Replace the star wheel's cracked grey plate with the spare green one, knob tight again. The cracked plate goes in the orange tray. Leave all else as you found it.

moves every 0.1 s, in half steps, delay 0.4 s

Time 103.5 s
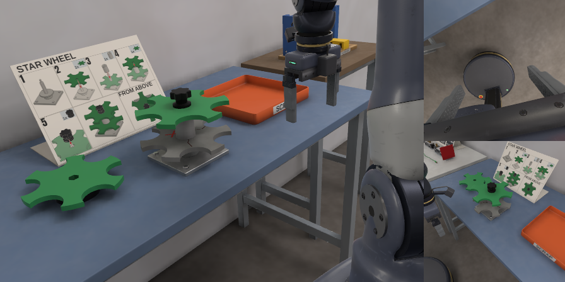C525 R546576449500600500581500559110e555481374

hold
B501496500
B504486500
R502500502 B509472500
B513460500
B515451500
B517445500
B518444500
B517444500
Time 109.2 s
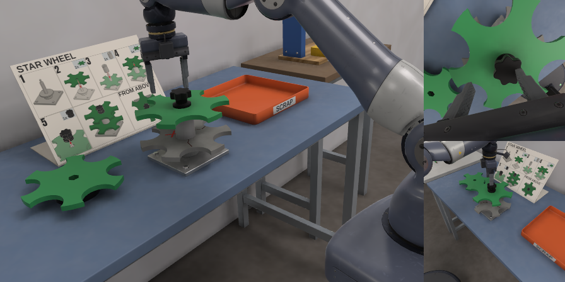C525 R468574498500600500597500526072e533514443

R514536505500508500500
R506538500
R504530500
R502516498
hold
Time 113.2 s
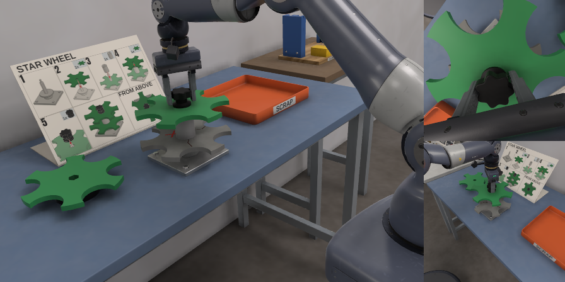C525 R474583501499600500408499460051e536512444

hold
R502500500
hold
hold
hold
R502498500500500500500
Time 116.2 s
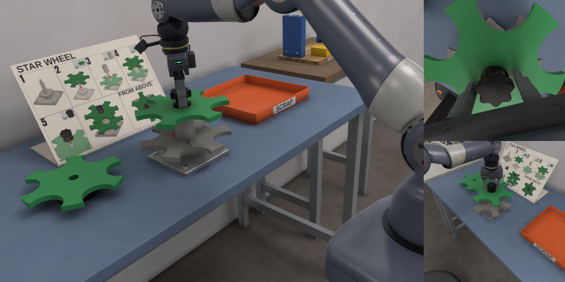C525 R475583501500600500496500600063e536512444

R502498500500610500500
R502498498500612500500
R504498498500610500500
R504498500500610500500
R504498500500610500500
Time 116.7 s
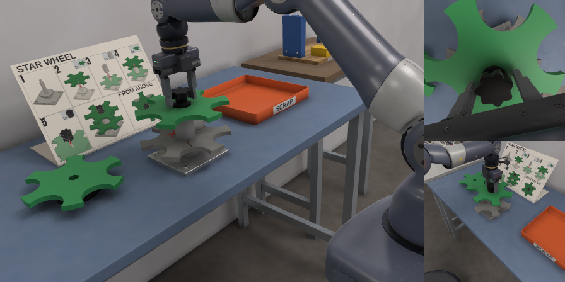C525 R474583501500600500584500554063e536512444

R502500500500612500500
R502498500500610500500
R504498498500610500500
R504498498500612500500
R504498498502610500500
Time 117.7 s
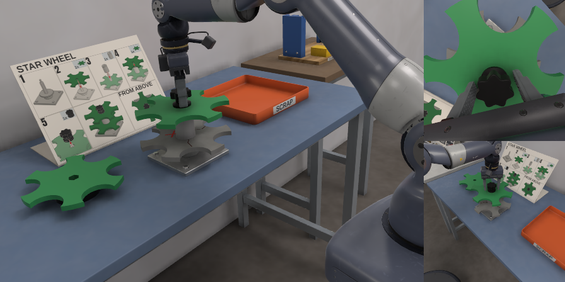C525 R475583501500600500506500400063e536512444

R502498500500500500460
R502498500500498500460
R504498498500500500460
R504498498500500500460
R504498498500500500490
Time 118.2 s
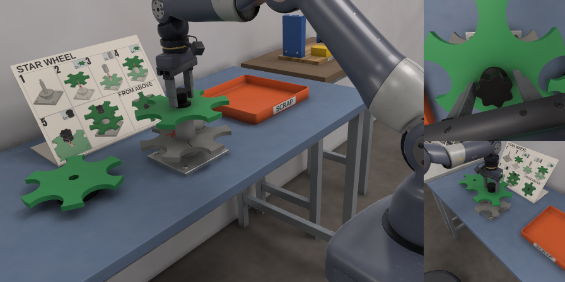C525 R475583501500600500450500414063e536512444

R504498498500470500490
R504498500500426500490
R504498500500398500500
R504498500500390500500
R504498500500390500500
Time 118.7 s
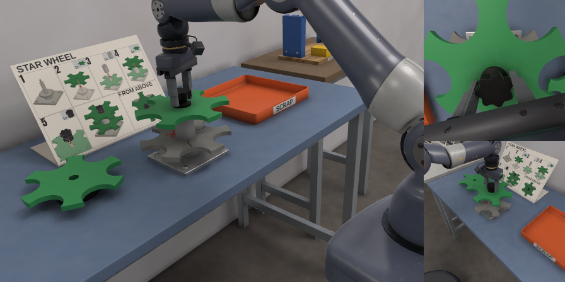C525 R475583501500600500450500414051e536512444

R504498500500388500500
R502498500500388500500
R502498500500388500500
R502498500498390500500
R502498500498390500500
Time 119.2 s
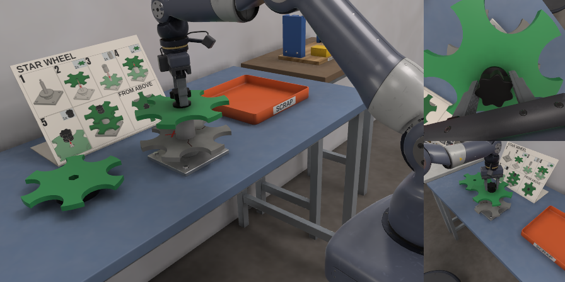C525 R475583501500600500534500406051e536512444

R502498500498388500500
R502498500498388500500
R502498498498388500500
R502498498498388500500
R502498498498388500500
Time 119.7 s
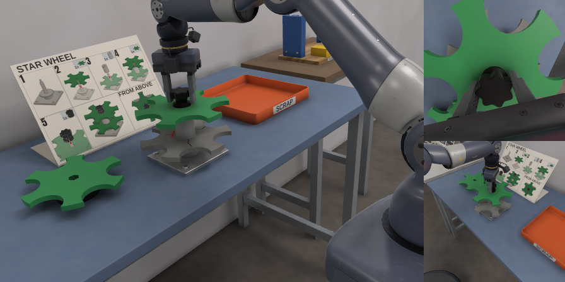C525 R474583501500600500598500482051e536512444

R502498498500390500500
R502498498500390500500
R502498498498390500500
R502498498498390500500
R502498498498390500500
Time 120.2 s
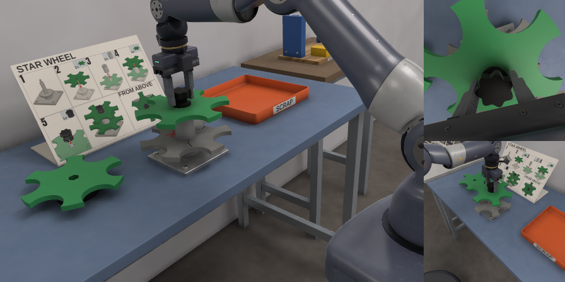C525 R474583501500600500565500576051e536512444

R502498498498388500500
R502498498498388500500
R502498498498390500500
R504498498498390500500
R504498498498388500500
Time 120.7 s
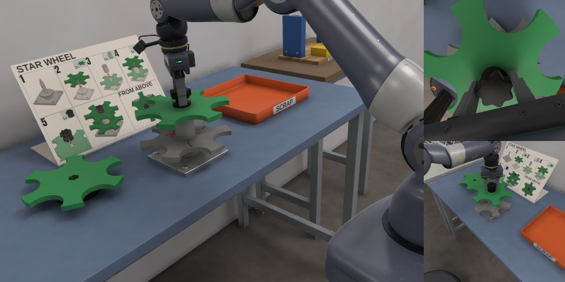C525 R474583501500600501467499595051e536512444

R504498498498388500500
R504498498498388500500
R504498498500388500500
R504498498500418500500
R504498498498464500500
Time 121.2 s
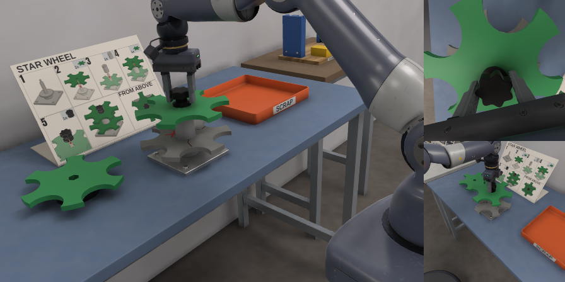C525 R474583501500600500402499520051e536512444

hold
R504498498500498500500
hold
hold
hold
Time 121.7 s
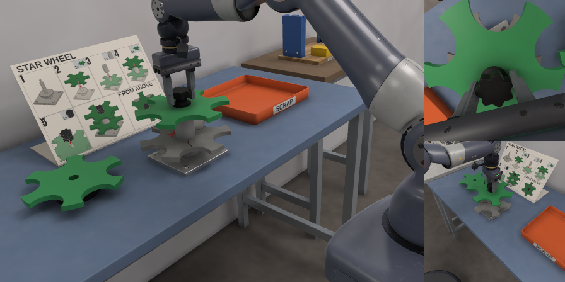C525 R474583501499600500417499444051e536511444

hold
hold
hold
R502498498500500500512
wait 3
R502498500500522500500
R502498500500566500500
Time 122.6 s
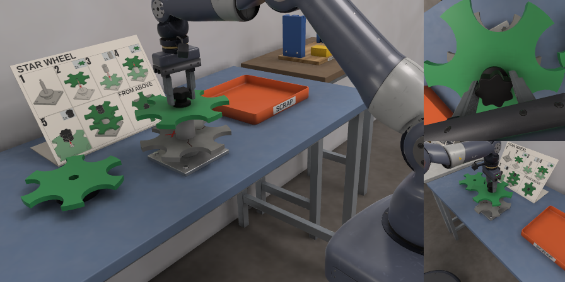C525 R474583501500600500417500444052e536511444

R502500500500598500500
R502500500500610500500
R502498498500612500500
R500498498500612500500
R500498500500610500500
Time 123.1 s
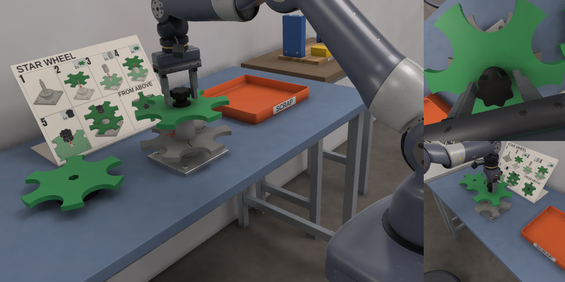C525 R474583501500600500407500463063e536512444

R502498502500612500500
R502498500500612500500
R502498500500610500500
R502498500500610500500
R504498500500610500500
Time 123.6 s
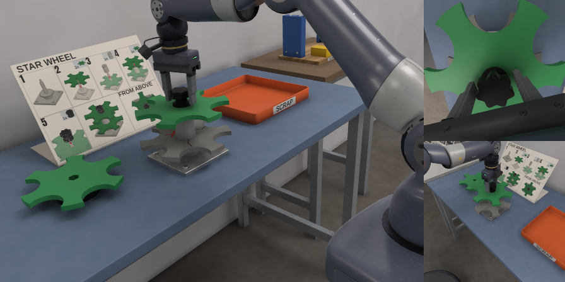C525 R474583501500600500421500561063e536512444

R504498500500612500500
R504498500500612500500
R504500500500612500500
R504500500500612500500
R502498500500610500500
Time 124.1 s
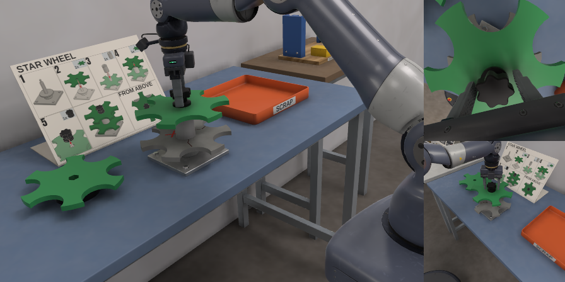C525 R474583501500600500513500599063e536512444

R502498500500610500500
R504498500500612500500
R504498500500612500500
R504498498500610500500
R504498498500610500500
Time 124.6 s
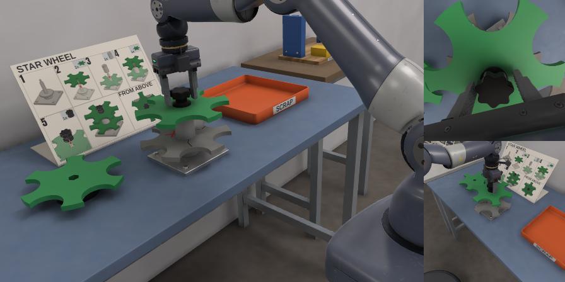C525 R474583502500600500592500539063e536512444

R504496498500610500500
R504498498500610500500
R502498498502612500500
R502498498502612500500
R502498496500610500500
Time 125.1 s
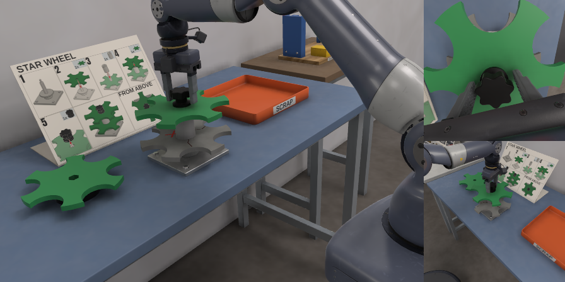C525 R475583502500600499580499440063e536512445

R502498498500612500500
R502498498500590500500
R502498498500546500500
hold
hold
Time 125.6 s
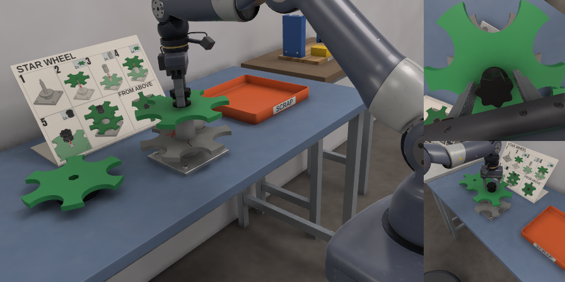C525 R475583501500600500489500401063e536512444

R502500500500500500460
R502500500500500500460
R502498500500500500460
R504498498500500500490
R504498500500478500490
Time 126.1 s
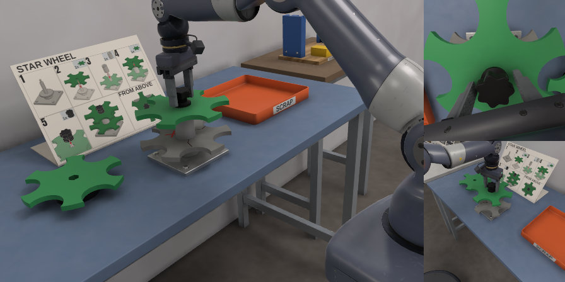C525 R475583501500600499450499414063e536512444

R504498500500436500490
R504498500500402502500
R504498500500390502500
R504498500500388502500
R502498500500390502500
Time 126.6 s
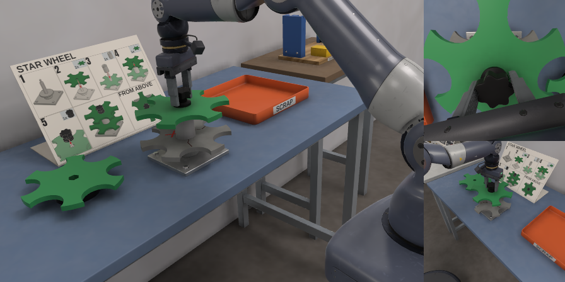C525 R475583501500600499455499411051e536512444

R502498500500388502500
R502498500500388502500
R502498500498388500500
R502498500498388500500
R502498500498388500500
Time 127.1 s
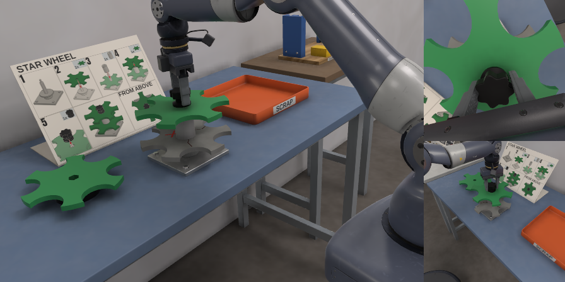C525 R475583501500600500549500413051e536512444

R502498500498388500500
R502498500498390500500
R502498498498390500500
R502498498498388500500
R502498498498388500500
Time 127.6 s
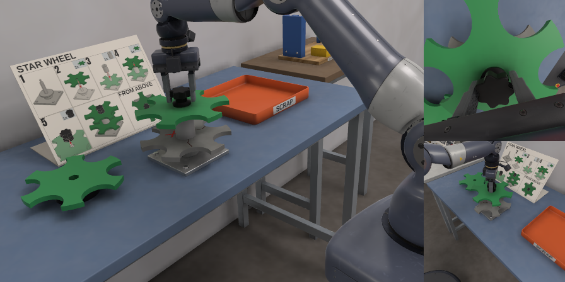C525 R474583502500600500600500499051e536512444

R502498498498390500500
R502498498498390500500
R502498498498388500500
R502498498498390500500
R502498498498390500500
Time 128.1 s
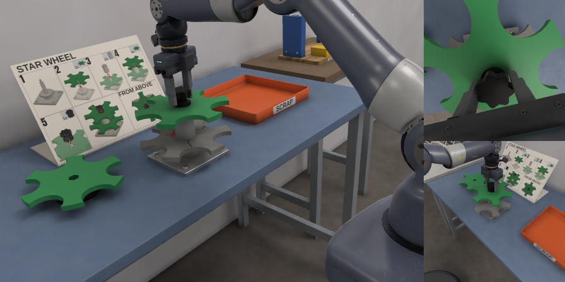C525 R474583501500600500551500586051e536512444

R504498498498388500500
R504498498498388500500
R504498498498390500500
R504498498498388500500
R504498498498388500500
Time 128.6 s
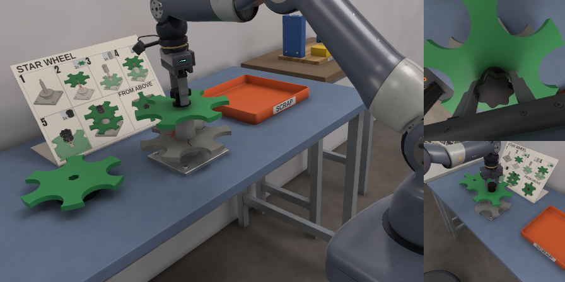C525 R474583501500600501452499588051e536512444

R504498498498388500500
R504498498500388500500
R504498500500410500500
R504498498500454500500
hold
